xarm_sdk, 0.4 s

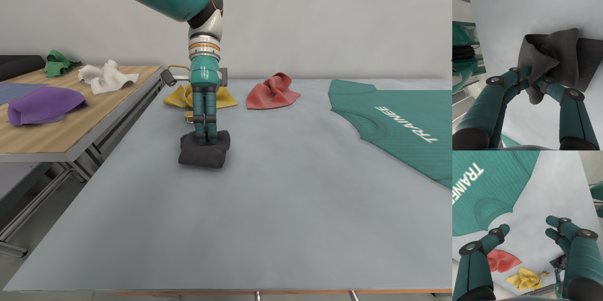R 411 -360 359, 0 1 -100, -82 58 1, 60, tips 0 -39 146, 12 38 147, -12 38 147. L 440 22 210, -55 1 -84, 84 -3 -55, 2, tips 0 18 144, 12 -2 146, -12 -1 145. Base. Head -3 43. Camera 191 -4 404, 73 -4 -68, -5 -100 0
right.set_servo_cartesian([410.5, -360.3, 359.4, 179.7, 0.4, -125.1])
right.set_gripper_position(402)
right.move_thumb(0.0, -38.9, 145.7)
right.move_index(11.5, 37.7, 146.6)
right.move_middle(-11.5, 38.1, 146.9)
left.set_servo_cartesian([439.5, 21.7, 210.0, -146.9, 0.4, 88.0])
left.set_gripper_position(14)
left.move_thumb(0.0, 18.0, 143.7)
left.move_index(11.5, -1.7, 146.2)
left.move_middle(-11.5, -0.6, 145.2)
base.move(0.0, 0.0, 0.0)
head.move(-2.9, 43.0)

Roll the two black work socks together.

right.set_servo_cartesian([410.7, -360.2, 359.6, 179.7, 0.4, -125.1])
right.set_gripper_position(407)
right.move_thumb(0.0, -38.9, 145.8)
right.move_index(11.5, 38.3, 146.5)
right.move_middle(-11.5, 38.0, 147.0)
left.set_servo_cartesian([452.7, 23.2, 201.8, -149.8, 0.5, 88.0])
left.set_gripper_position(0)
left.move_thumb(0.0, -5.9, 132.3)
left.move_index(11.5, 18.2, 134.3)
left.move_middle(-11.5, 16.5, 135.0)
base.move(0.0, -0.1, 0.0)
